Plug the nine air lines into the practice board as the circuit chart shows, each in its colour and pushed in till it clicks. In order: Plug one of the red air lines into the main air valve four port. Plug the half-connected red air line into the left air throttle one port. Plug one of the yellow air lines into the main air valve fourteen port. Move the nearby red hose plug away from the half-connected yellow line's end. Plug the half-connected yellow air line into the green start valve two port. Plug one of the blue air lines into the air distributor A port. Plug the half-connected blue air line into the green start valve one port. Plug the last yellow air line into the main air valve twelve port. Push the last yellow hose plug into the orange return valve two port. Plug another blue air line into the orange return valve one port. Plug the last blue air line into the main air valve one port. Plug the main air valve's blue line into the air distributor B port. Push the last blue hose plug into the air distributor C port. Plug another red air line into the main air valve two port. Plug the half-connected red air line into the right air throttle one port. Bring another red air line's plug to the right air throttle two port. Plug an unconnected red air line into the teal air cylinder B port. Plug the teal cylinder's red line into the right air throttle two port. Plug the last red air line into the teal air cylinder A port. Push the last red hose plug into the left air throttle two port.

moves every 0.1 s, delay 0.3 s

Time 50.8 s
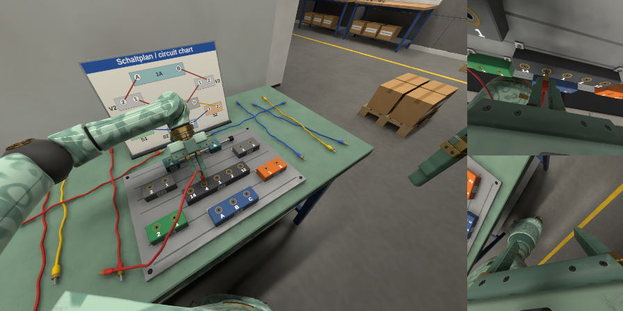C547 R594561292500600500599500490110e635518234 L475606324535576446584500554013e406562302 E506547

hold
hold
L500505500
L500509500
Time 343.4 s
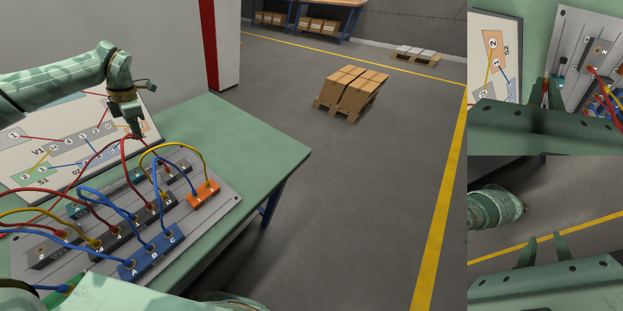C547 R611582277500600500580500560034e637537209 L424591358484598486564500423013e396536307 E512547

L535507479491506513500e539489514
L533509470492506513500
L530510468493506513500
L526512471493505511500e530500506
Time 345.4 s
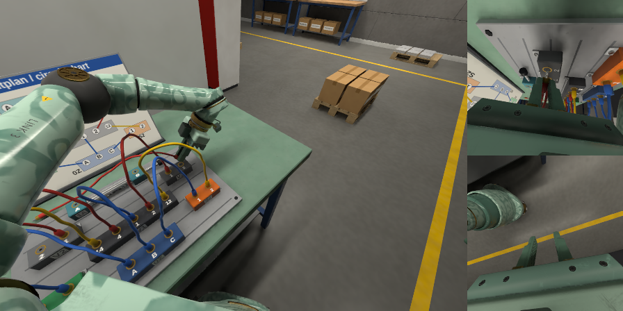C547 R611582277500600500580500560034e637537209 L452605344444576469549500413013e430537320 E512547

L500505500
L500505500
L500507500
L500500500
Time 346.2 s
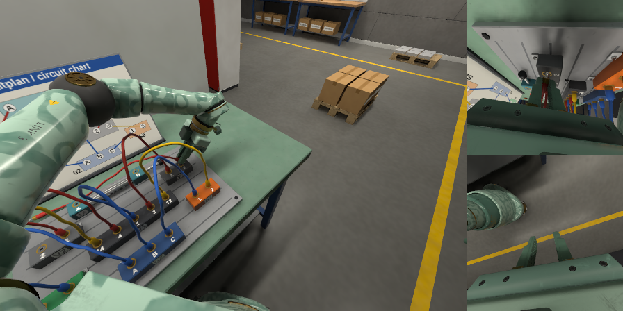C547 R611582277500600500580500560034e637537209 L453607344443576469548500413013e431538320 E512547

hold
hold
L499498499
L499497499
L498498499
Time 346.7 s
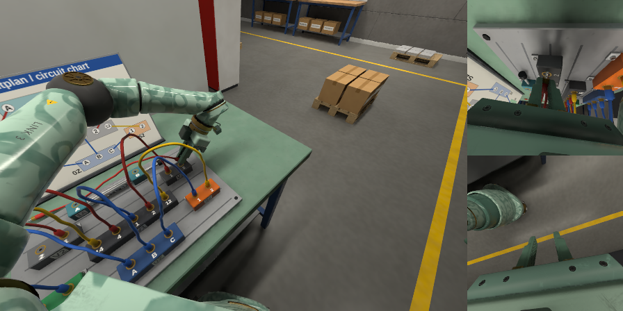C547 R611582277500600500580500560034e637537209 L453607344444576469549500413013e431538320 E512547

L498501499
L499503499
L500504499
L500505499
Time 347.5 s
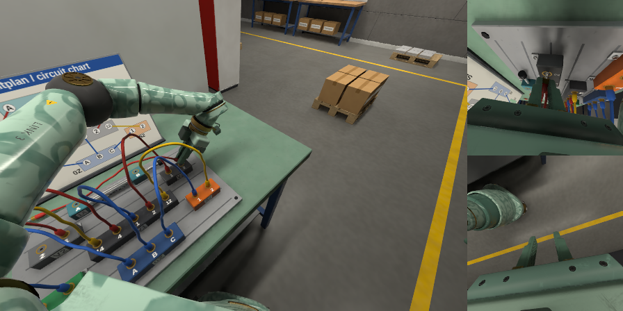C547 R611582277500600500580500560034e637537210 L452608344443576469549501413013e431538321 E512547

hold
hold
hold
hold
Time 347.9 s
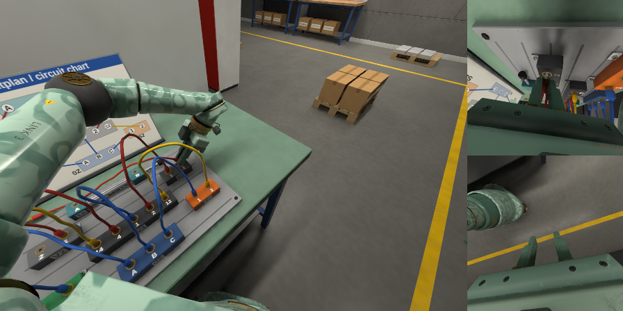C547 R611582277500600500580500560034e637537209 L452608344444576469549500413013e430538320 E512547

L500501499
hold
L500502499
L500503499
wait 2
L499502499
hold
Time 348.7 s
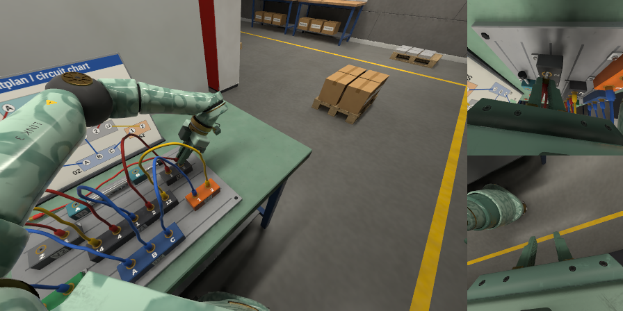C547 R611582277500600500580500560034e637537209 L452608344443576469549500413013e430538320 E512547

L499502500
L500502500
hold
L501502500
L501502499
hold
L500502498
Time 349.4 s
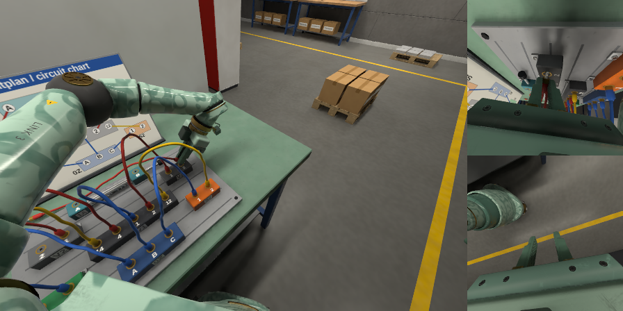C547 R611582277500600500580500560034e637537210 L452608344443576468549500413013e431538320 E512547

hold
L500502497
L499502498
L498502499
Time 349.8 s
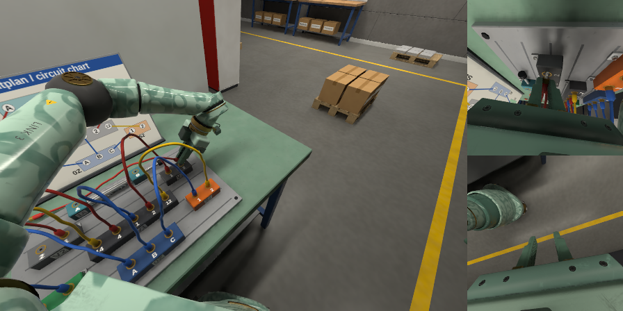C547 R611582277500600500580500560034e637537209 L452608343443576469549501413013e430538320 E512547

L497502499
L497502500
L497503501
L497503502
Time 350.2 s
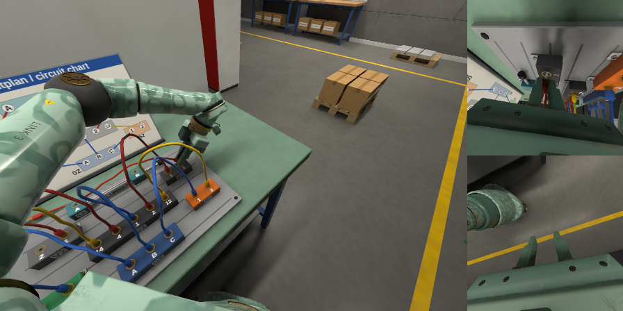C547 R611582277500600500580500560034e637537209 L452608343444577469549500413013e429538320 E512547

hold
L498502503
L499503503
L500503502
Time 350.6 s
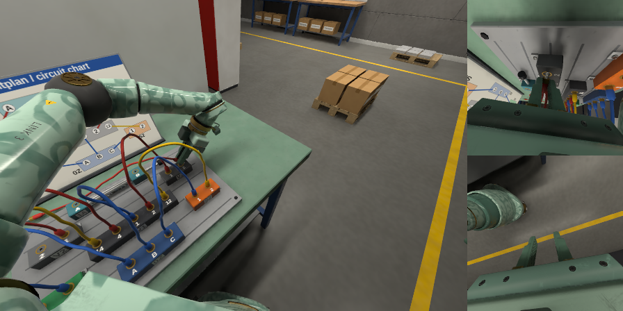C547 R611582277500600500580500560034e637537210 L452608344444576468549499413013e430538320 E512547

L501502501501501500500
L502502500
L503502500
L504502499
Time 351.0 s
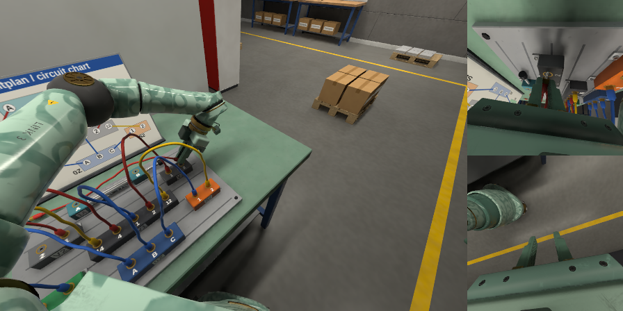C547 R611582277500600500580500560034e637537210 L452608344443576468549500413013e431538320 E512547

L503502498
L502502496
L501502496
L500502496
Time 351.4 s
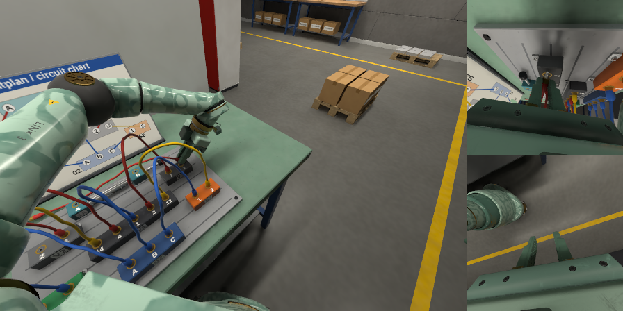C547 R611582277500600500580500560034e637537209 L453608344443576469548501412013e431538320 E512547

L498502496
L497502497
L496502498
L495502498
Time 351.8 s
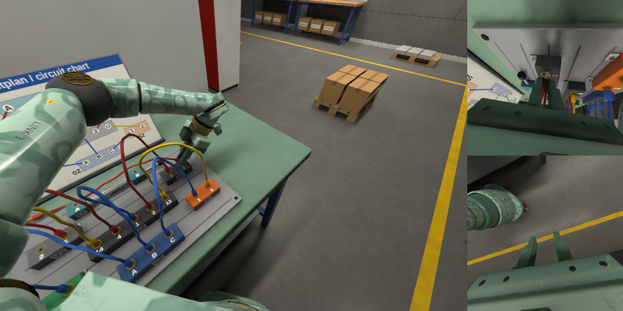C547 R611582277500600500580500560034e637537209 L453608343444577470548501412013e430538320 E512547

L495503499
L496503500
L496502501
L496503502
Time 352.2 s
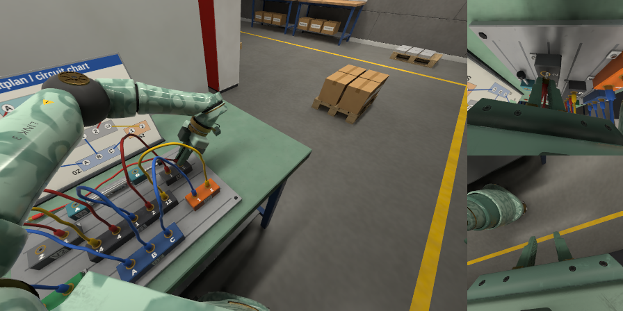C547 R611582277500600500580500560034e637537209 L452608343444577469548500412013e429538320 E512547

L496503503
hold
L498503502
L498503503
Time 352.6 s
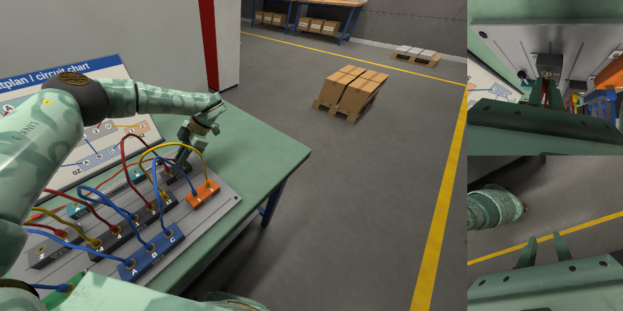C547 R611582277500600500580500560034e637537210 L451608343444577469548500412013e429538320 E512547

L498502504
L499503504
L500502503
L501503502
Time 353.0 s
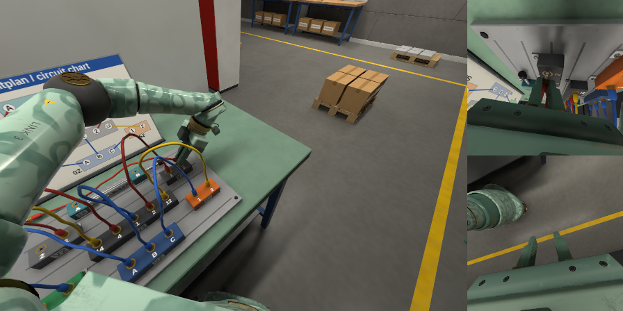C547 R611582277500600500580500560034e637537210 L451608344444576469548500412013e430538320 E512547

L502502502
L502502502
L503502501
L504502500
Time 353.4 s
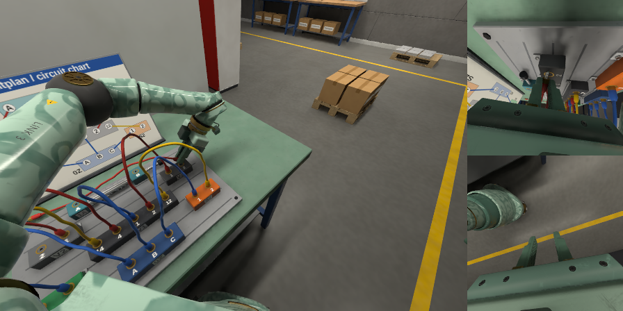C547 R611582277500600500580500560034e637537210 L451608345443576469548500412013e431538320 E512547

hold
L503502498
hold
L502502498
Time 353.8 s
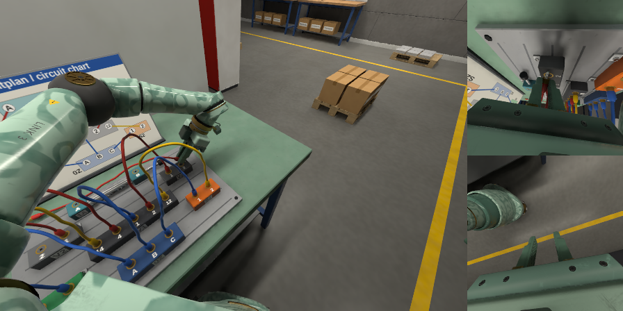C547 R611582277500600500580500560034e637537210 L452608345443576469548500412013e432538320 E512547

L501502497
L501502496
L501502496
hold
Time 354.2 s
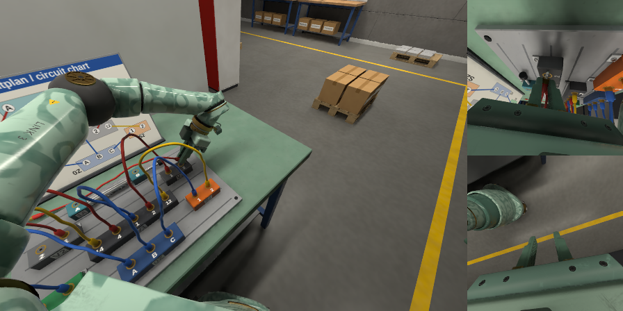C547 R611582277500600500580500560034e637537209 L453608344443576469548501412013e431538320 E512547

L499502497
L499503496
hold
L498502496
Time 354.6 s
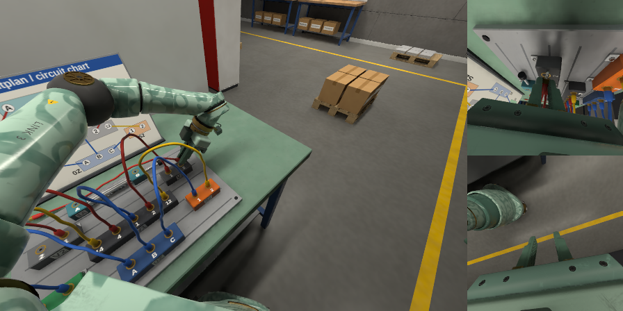C547 R611582277500600500580500560034e637537209 L453608344444577470548501412013e431538320 E512547

L497502496
L497503497
L497503498
L496502498
